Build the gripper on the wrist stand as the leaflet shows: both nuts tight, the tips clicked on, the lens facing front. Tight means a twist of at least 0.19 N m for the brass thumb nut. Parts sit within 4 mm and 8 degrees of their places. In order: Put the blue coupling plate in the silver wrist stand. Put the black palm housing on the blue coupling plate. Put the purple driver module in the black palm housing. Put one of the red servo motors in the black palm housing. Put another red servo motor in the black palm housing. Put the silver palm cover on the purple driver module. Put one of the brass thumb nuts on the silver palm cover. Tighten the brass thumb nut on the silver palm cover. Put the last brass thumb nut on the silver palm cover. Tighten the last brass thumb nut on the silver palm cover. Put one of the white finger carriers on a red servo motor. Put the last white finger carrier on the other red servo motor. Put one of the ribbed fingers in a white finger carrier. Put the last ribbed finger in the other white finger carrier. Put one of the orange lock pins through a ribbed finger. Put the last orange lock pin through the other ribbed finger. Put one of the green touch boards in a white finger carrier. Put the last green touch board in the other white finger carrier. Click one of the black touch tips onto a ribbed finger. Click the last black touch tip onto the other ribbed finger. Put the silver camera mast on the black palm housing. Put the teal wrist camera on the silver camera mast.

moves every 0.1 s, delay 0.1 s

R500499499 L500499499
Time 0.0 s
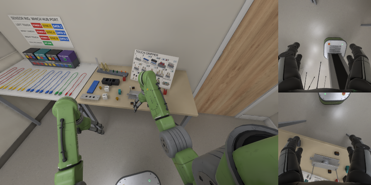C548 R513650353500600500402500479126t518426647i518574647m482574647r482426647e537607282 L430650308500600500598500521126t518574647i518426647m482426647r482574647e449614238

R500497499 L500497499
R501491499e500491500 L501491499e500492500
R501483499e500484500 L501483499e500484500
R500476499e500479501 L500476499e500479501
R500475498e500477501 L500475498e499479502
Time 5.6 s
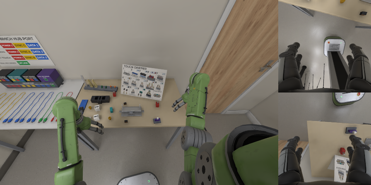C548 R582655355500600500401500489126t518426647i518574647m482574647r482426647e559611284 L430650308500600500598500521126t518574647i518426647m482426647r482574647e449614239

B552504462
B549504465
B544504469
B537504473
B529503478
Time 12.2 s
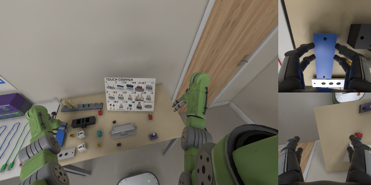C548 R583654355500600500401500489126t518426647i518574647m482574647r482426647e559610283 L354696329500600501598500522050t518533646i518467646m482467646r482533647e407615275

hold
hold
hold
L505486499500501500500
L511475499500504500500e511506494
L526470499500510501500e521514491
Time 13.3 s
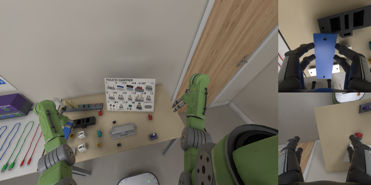C548 R583656355500600500401500489126t518426647i518574647m482574647r482426647e559612283 L376682330498600501600502493050t518533646i518467646m482467646r482533647e423624268

L555488501498522499500
L555488501499522499500
L556488501499521499500
L556488501499521500500
L556487501498522500500
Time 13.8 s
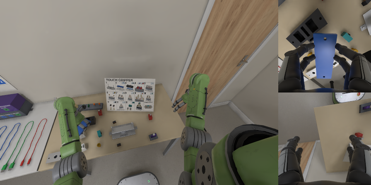C548 R583656355500600500401500489126t518426647i518574647m482574647r482426647e559611283 L406676331498600500589502454050t518533646i518467646m482467646r482533647e437627261

L556487501498522499500
L555488501499522499500
L555488501499521499500e516500499
L556488501498521499500e515499503
L555488501498522499500e515494504
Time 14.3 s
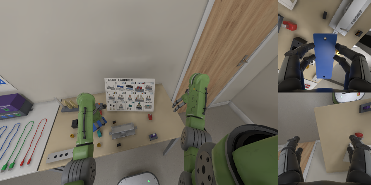C548 R582655355500600500401500489126t518426647i518574647m482574647r482426647e559611283 L435669332498600500564502423050t518533646i518467646m482467646r482533647e447625258

L555489501499522499500
L554492501499521500500
L549498500499519500500
L540504500499515499500
L522514500499509499500
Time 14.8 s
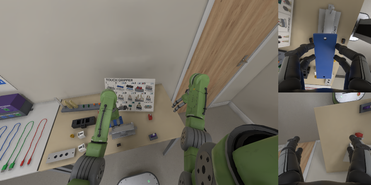C548 R582656355500600500401500489126t518426647i518574647m482574647r482426647e559612283 L464665333497600499530500404050t518533646i518467646m482467646r482533647e455623260

L507519499
L500513499
hold
hold
L499498498
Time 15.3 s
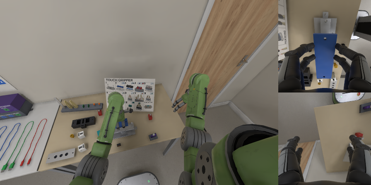C548 R582656355500600500401500489126t518426647i518574647m482574647r482426647e559612283 L470672334498600498522499402050t518533646i518467646m482467646r482533647e457626261

L500499498
L506499500
L512500501501500501500
L515500501
L515500501
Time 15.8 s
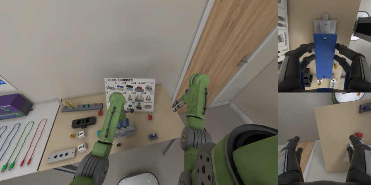C548 R582656355500600500401500489126t518426647i518574647m482574647r482426647e559612283 L473672334497600499522499402050t518533646i518467646m482467646r482533647e458626261

L515500501
L513500501
L507500500
L501502499
L499503498
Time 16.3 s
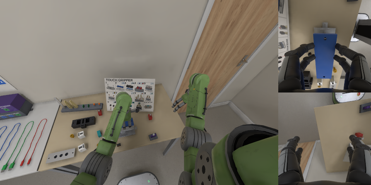C548 R582656355500600500401500489126t518426647i518574647m482574647r482426647e559612283 L480673335497600499522500402050t518533646i518467646m482467646r482533647e460626263

L499502499
hold
hold
hold
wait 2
L498499498
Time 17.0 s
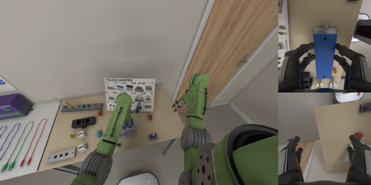C548 R582656355500600500401500489126t518426647i518574647m482574647r482426647e559612283 L480675335497600499522500402050t518533646i518467646m482467646r482533647e460626263

hold
hold
hold
L499506499
L499515499
L499519499
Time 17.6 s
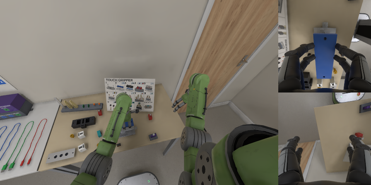C548 R582656355500600500401500489126t518426647i518574647m482574647r482426647e559612283 L479676335497600499522500402050t518533646i518467646m482467646r482533647e460627262

L499520498
L499521498
L499521498
L499519499
L499515499
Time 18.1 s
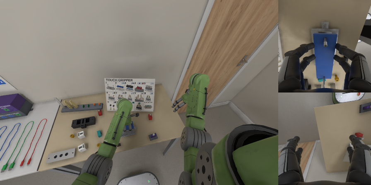C548 R582656355500600500401500489126t518426647i518574647m482574647r482426647e559612283 L479688335497600499522499402050t518533646i518467646m482467646r482533647e460631262

L499508498
hold
Lt500485496i500523494r500474492
hold
L499500499t500488497i500518496m500519495r500480495
Lt500496499i500506499m500506499r500493499
Lt500501500i500499500m500499500r500501500
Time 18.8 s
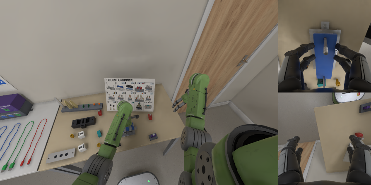C548 R582656355500600500401500489126t518426647i518574647m482574647r482426647e559612283 L479693335497600499522500402050t518534646i518467646m482467646r482534647e460632261

Lt500501500i500499500m500499500r500501500
Lt500501500i500499500m500498500r500501500
Lt500502500i500498500m500498500r500502500
Lt500505500i500494500m500494500r500506500
Lt500506500i500494500
Lt500503500
Lr500501500
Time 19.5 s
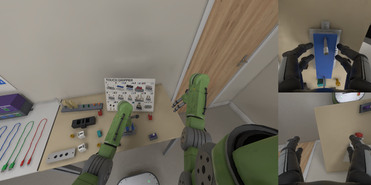C548 R582656355500600500401500489126t518426647i518574647m482574647r482426647e559612283 L479693335497600499522500402063t518540646i518461646m482461647r482540647e460632261

hold
hold
L499488499
L499475499
L498462499
L494453499t500502501i500498501m500498500r500502500
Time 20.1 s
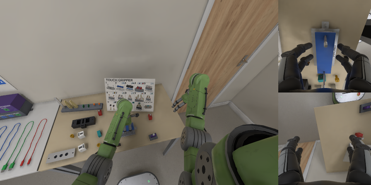C548 R582656355500600500401500489126t518426647i518574647m482574647r482426647e559612283 L479686335497600499522500402066t518541646i518459646m482459647r482541647e460631261

L485451502
L474456504m500498500
L461470507500500499500
L452486509
L448500509
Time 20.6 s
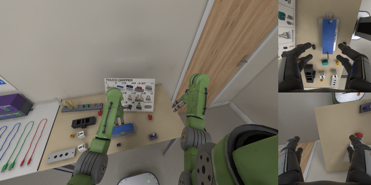C548 R582656355500600500401500489126t518426647i518574647m482574647r482426647e558612283 L466665338498600500522500402070t518543647i518457647m482457647r482543647e457622264

L448510509e484507509
L448515509500500500500
L449516509
L449515510501500500500
L449517509
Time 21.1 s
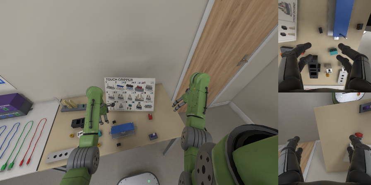C548 R582654355500600500401500489126t518426647i518574647m482574647r482426647e559611283 L438670344499600499522499402070t518543647i518457647m482457647r482543647e448623268

L450517509
L450516509
L452516509501500500500
L455516508
L464513506
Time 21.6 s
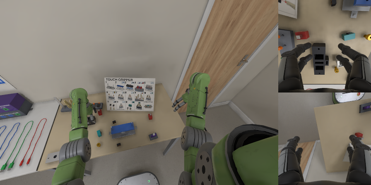C548 R582654355500600500401500489126t518426647i518574647m482574647r482426647e559611283 L412679349500600499522499402070t518543647i518457647m482457647r482543647e437623276

L474510504502500501500
L482510503
L488511502
L494507500
hold
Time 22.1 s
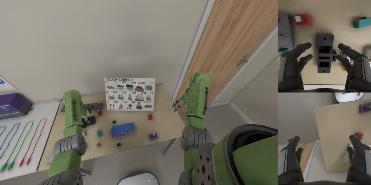C548 R582654355500600500401500489126t518426647i518574647m482574647r482426647e559611283 L400686351500600500522500402070t518543647i518457647m482457647r482543647e430622280

L501500499
hold
L501501499t500497500i500502500m500503500r500497500
L501508499i500505500m500505500r500495500
L502516498t500490498i500515498m500515498r500485498
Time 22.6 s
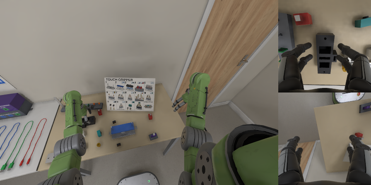C548 R582654355500600500401500489126t518426647i518574647m482574647r482426647e559611283 L400687352500600500522501402067t518541647i518458647m482459647r482542647e430622280

L502519498t500498500i500503500m500503500r500497500
L501518499t500499500i500501500m500501500r500499500
L500513499t500496501i500500501m500499501r500501501
L500507499t500495500i500501500m500500501r500500501
L500502499t500495500
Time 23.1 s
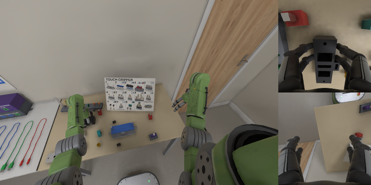C548 R582654355500600500401500489126t518426647i518574647m482574647r482426647e559611283 L401696351500600500522500402054t518535647i518465647m482465646r482536647e430624280

Lt500491498i500515497m500514497r500485497
Lt500481495i500529492m500529492r500471492
Lt500476492i500537487m500536487r500466488
Lt500479493i500533489m500531490r500470490
L500498499t500482495i500528492m500527492r500474492
L500493499t500484496i500526493m500525493r500476493
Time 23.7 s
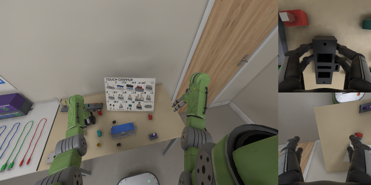C548 R582654355500600500401500489126t518426647i518574647m482574647r482426647e559611283 L401696351500600500522500402050t518532646i518467646m482467646r482533646e430624280

L500488499t500485496i500524493m500523494r500477494
L499485499500500500500i500523494r500478494
Re500499502 L500486498m500522494e499500501
L500490499
hold
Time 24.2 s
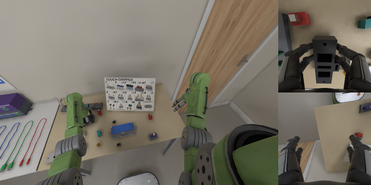C548 R583654355500600500401500489126t518426647i518574647m482574647r482426647e559610283 L401690351500600501522501402050t518533646i518467646m482467646r482533646e430623279

L500498499
hold
L502497498500502500500
L507490497500510500500
L514484495500520501500
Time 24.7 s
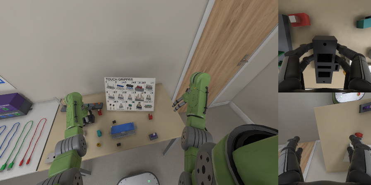C548 R583654355500600500401500489126t518426647i518574647m482574647r482426647e559610283 L402689351501600500519500402050t518533646i518467646m482467646r482533646e431623279

L521481492500529501500
L526482491500536500500
L528483491499539500500
L528484491499539500500
L528484491500540500500
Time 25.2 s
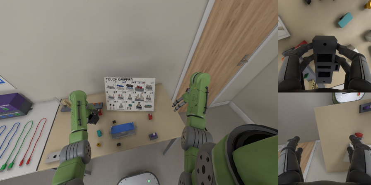C548 R582654355500600500401500489126t518426647i518574647m482574647r482426647e559610283 L414680347500600501459501409050t518533646i518467646m482467646r482533646e436626274

L528485491500540500500
L527485490499539500500
L527485490499539499500
L528485491500540499500
L528486491500540500500
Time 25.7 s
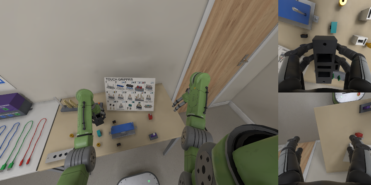C548 R582654355500600500401500489126t518426647i518574647m482574647r482426647e559610283 L429673343501600500408501460050t518533646i518467646m482467646r482533646e443628269

L527486490500540500500
L527486491500539500500
L528486491500539500500e509494495
L528486491500540499500
L528486490500540499500
